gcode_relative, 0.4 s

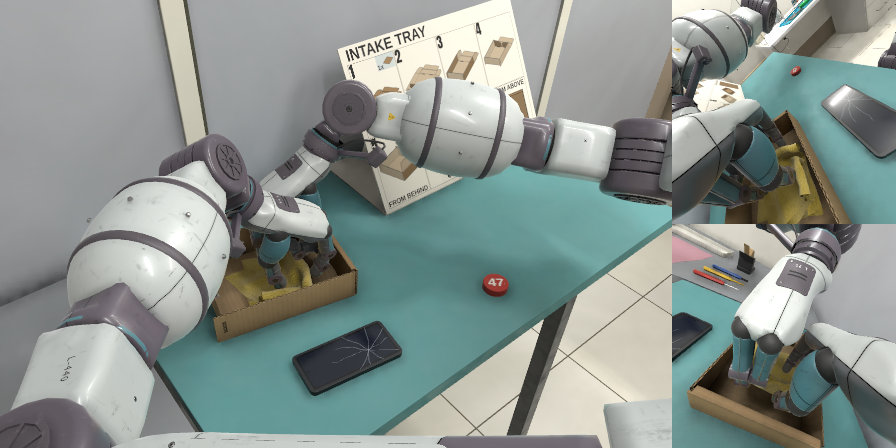R 768 46 36, -7 11 -99, 30 95 8, 21, tips 21 29 153, 22 87 154, 9 55 92. L 710 64 40, 9 -3 -100, 27 96 0, 22, tips 21 -29 153, 23 -87 155, 9 -55 93. Base. Camera 164 459 710, 58 -50 -65, -66 -75 -1

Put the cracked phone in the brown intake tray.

T1 G91 G1 X0.2 Y0.6 Z20.0 A-1.5 B0.4 C0.0 S21.1
T2 G91 G1 X0.0 Y-0.1 Z20.6 A0.0 B0.0 C0.0 S22.1
